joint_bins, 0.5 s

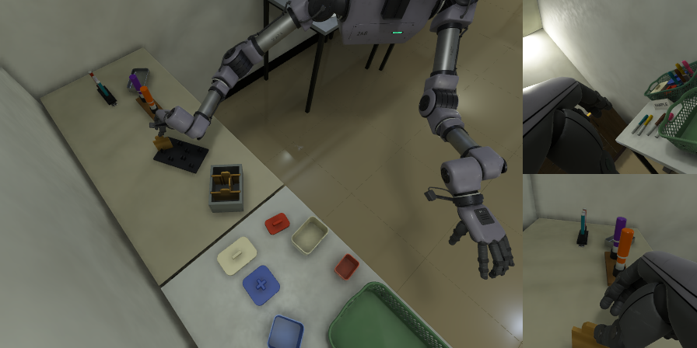R joints 8 56 59 9 -95 145, 269 -839 135, 8 -46 -88, -94 -32 8, 19, tips 15 30 124, 22 64 125, 5 64 125, -11 40 66, -27 37 59. L joints 50 -7 62 156 43 -163, 816 116 269, 55 11 -83, -82 -12 -56, 96, tips 15 12 123, 26 -105 124, 5 -106 125, -16 -106 122, -40 -102 103. Torso joints 439. Base. Camera 952 -423 996, -48 0 -88, 2 100 -1

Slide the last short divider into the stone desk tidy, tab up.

154 113 87 103 153 120 22 128 132 128 127 123 128 128 125 128 128 128 128 128 128 128 128 128 128 128 128 128 255 128 128 128 128 128 128 128 128 128 128 128 128 128 128 128 128 128 128 128
